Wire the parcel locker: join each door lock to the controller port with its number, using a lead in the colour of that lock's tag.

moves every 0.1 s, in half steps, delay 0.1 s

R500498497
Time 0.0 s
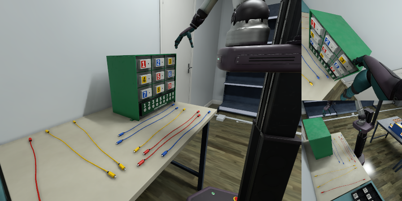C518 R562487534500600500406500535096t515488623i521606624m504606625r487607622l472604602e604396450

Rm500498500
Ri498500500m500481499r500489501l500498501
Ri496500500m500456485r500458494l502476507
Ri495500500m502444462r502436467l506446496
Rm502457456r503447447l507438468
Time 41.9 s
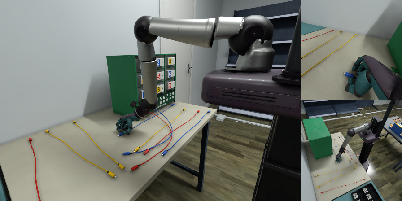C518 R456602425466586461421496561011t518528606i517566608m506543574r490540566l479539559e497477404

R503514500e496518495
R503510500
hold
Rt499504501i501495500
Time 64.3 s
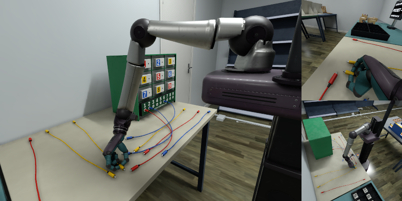C518 R467605364534586461429496429001t519535605i519557607m507544565r490541558l479541553e494481397

R504472501
R503458500t500507497m500501498
R506442502t500504498i501495498r499501499
R507424507499504502500t500503499i501496499
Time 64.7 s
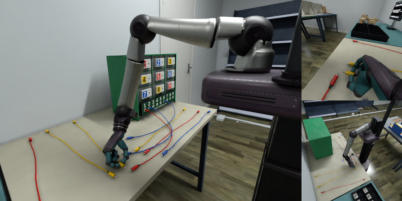C518 R467601364534586461429496429001t518535606i519557607m507544563r490542556l478542551e495477397

R518420526500518500500
R535432550500538500500i501496498r500501500
R552452575500558500500m500500501e553432587
R565470591500570500500
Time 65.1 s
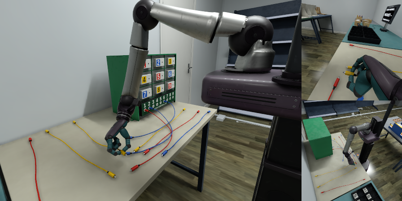C518 R470589368529586458421496438002t518534606i519557608m507545563r490543556l478542551e498465399

R570482598500576500500
R573488597500576500500
R573490597500578500500
R573490597500578500500
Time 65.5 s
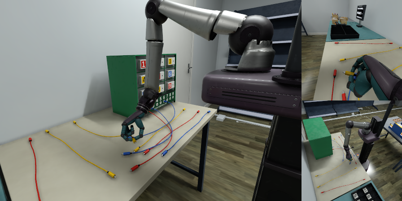C518 R480586383509586449403496476002t518534606i519557608m507545564r490543556l478542551e509458416

R572490599500578500500
R572490599501578498500e555496557
R570490598501578498500
R570490598500578500500
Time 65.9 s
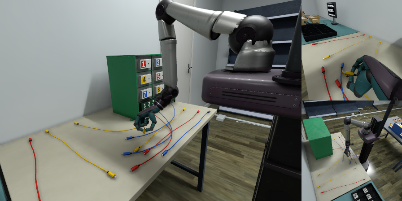C518 R491584399487586450402496519002t518534606i519557608m507545564r490543556l478542551e519456429

R570490598500578500500t502504497i501495497
R571490596500578500500t501503498i500496498m500500499
R570492598500578500500t501503498
R567494595500578500500t501504498
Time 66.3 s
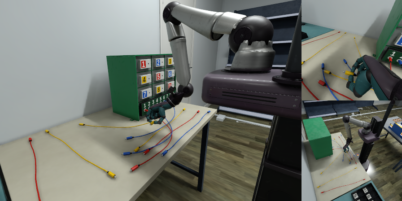C518 R501583415467585460420496559002t519534606i519557608m507545563r490543556l478542551e528457437

R563498597501576498500t501505498i501494497
R559500599501576498500t501506497e534510525
R555504601501578498500t501507497i502493496e529508521
R551506603502578501500t501508496i502492495e525508520
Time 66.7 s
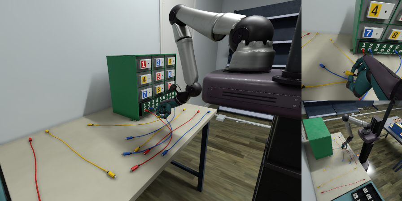C518 R510582432454586478452497588002t519534606i518557608m507545563r490543556l478542551e536458443

R548508604500578500500
R546510607500578500500t501510496i501491496
R544512606501578498500
R543512608501578498500
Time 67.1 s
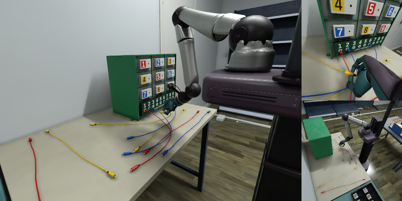C518 R518584450448586499493497600001t519534606i519557608m507545563r490543556l478542551e540459446

R543512605501578498500
R540512605500578500500
R535512602502574501500
R527512599502568501500
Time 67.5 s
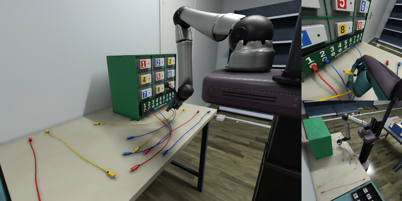C518 R525586468453586521536497593001t519535606i519557608m507545563r490543556l478542551e542459447

R512512593501558498500
R488510588501544498500
R468510578500530500500
R452508567500518500500
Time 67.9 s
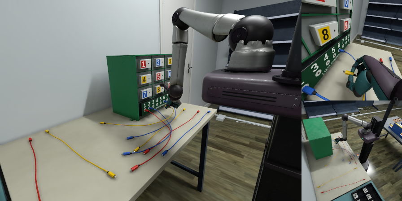C518 R526588484462586535563496578001t519535606i519557608m507545563r490543556l478542551e540460446

R451506554t501506497i501493496
R456504540t500504498i500495497
R470502525
R485500514
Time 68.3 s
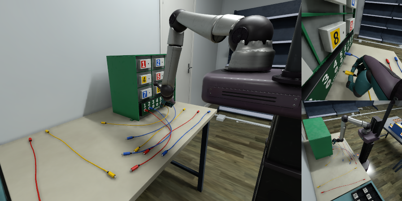C518 R519590493464586537567496574002t519534606i519557608m507545563r490543556l478542551e536462445

Ri501496498m500500501
hold
hold
R493500503
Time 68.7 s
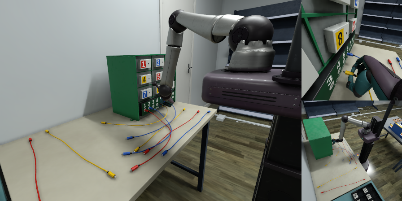C518 R517590494464586537567496574002t519534606i519557608m507545564r490543556l478542551e536463445

R487500508
R484500508
R486498509
R490498507
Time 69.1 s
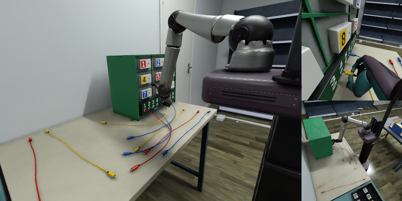C518 R515590496464586537567496574002t519534606i519557608m507545564r490543556l478542551e535463444

R493496507
R494496505
R495496506
R495496506
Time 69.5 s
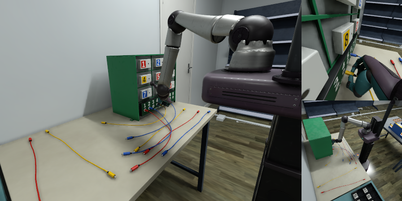C518 R514590497464586537567496574002t519534606i519557608m507545564r490543556l478542551e534463444

Rt501505498i501494497
Rt502506497m500500499
Rt502507497i501493496
Rt502508497i502492496
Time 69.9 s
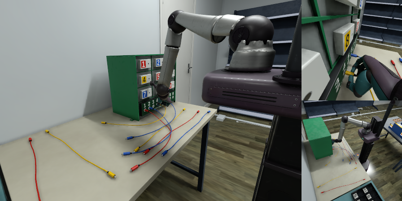C518 R514589497464586537567496574002t519534606i519557608m507545563r490543556l478542551e534463444

Rt502509496i502491495
Rt502515492i503486491m500500501
Rt503522487i504480486
R496498502t503522486i504480485
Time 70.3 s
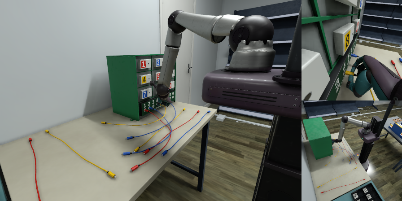C518 R514589497464586537567496574001t519535606i519557608m507545563r490543556l478542551e534463444

R492498504
R487498508i505479485m500500499
R483498510
R479498512
